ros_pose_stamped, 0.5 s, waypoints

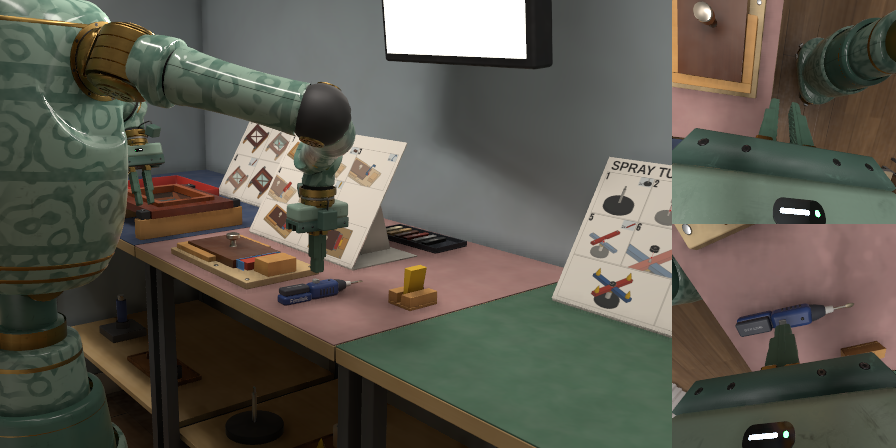R 395 -346 65, -1 0 -100, 95 -32 -1, 0. L 375 129 135, -11 -36 -93, -95 32 -1, 15. Base. Camera -733 -1250 486, 77 59 -23, 61 -79 1
right_pose: {position: {x: 0.3953, y: -0.3458, z: 0.0648}, orientation: {x: -0.814, y: -0.581, z: 0.006, w: 0.003}}
right_gripper: {position: 0.0000}
left_pose: {position: {x: 0.3749, y: 0.1286, z: 0.1346}, orientation: {x: 0.571, y: -0.798, z: 0.118, w: 0.152}}
left_gripper: {position: 0.0152}
base: {forward: 0.0000, left: 0.0000, turn_left: 0.000}

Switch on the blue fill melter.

right_pose: {position: {x: 0.4003, y: -0.3480, z: 0.0462}, orientation: {x: -0.810, y: -0.587, z: 0.003, w: 0.006}}
base: {forward: -0.0002, left: 0.0005, turn_left: 0.000}
